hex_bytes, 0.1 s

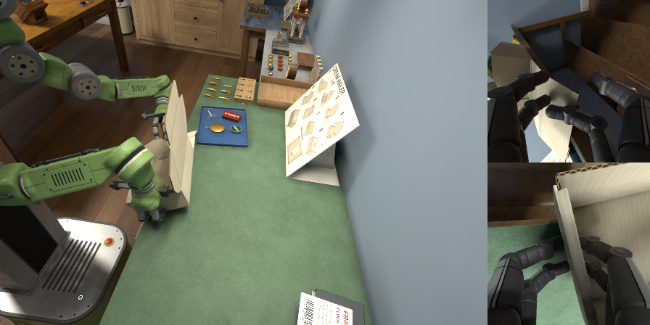R -170 644 433, 6 98 21, 8 -21 97, 3, tips 18 -11 141, 18 8 142, -18 14 141, -18 -5 138. L -224 696 784, 20 44 -87, 20 86 48, 52, tips 18 35 147, 18 -33 147, -18 -33 146, -18 -20 124. Base. Camera 1495, 8 70 71, 99 -12 0

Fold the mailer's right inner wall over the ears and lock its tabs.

8068087FE8037F97FFFFF8008008008008008008008008008008008007F87F18A08008008009978008008008008008008008008008008367F87FB802802
